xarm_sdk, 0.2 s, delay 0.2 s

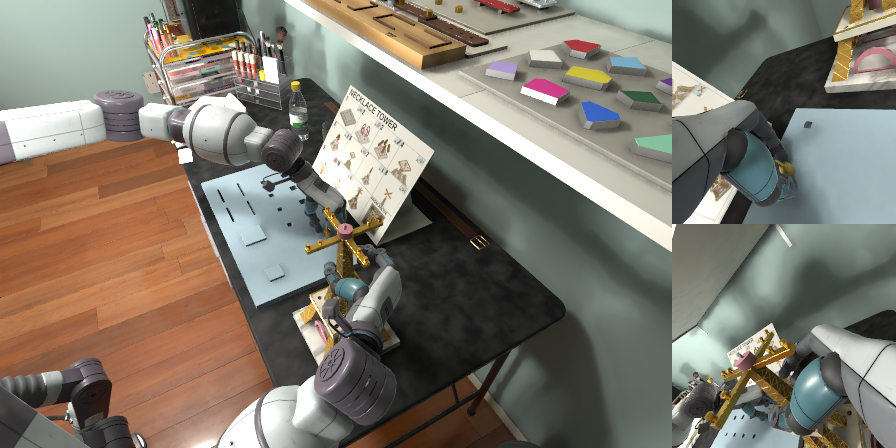R 680 -358 981, 17 94 -31, 98 -18 -1, 45, tips 21 26 153, 30 91 154, 6 91 154. L 829 -94 772, 0 -1 -100, -55 83 0, 13, tips 22 -34 153, 23 -80 154, 9 -54 92. Base. Camera 372 -719 1540, 44 57 -70, 78 -63 -2
right.set_servo_cartesian([679.9, -357.9, 980.7, -178.8, -72.1, 78.7])
right.set_gripper_position(320)
right.move_thumb(21.4, 25.8, 153.2)
right.move_index(29.7, 90.8, 154.4)
right.move_middle(5.9, 91.1, 154.4)
left.set_servo_cartesian([828.7, -94.1, 771.5, -179.8, -0.4, -146.3])
left.set_gripper_position(90)
left.move_thumb(21.6, -34.2, 152.9)
left.move_index(23.2, -79.9, 154.2)
left.move_middle(8.8, -54.5, 91.7)
base.move(0.0, 0.0, 0.0)

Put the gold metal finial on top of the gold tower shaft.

right.set_servo_cartesian([679.7, -356.7, 980.2, -178.9, -72.1, 78.8])
right.set_gripper_position(319)
right.move_thumb(21.5, 25.5, 153.3)
right.move_index(29.7, 90.9, 154.2)
right.move_middle(5.9, 90.7, 154.4)
left.set_servo_cartesian([828.4, -94.9, 770.1, -179.7, -0.3, -146.3])
left.set_gripper_position(51)
left.move_thumb(21.6, -38.9, 153.1)
left.move_index(23.2, -77.7, 154.5)
left.move_middle(8.8, -54.4, 93.5)
base.move(-0.1, -0.1, 0.0)
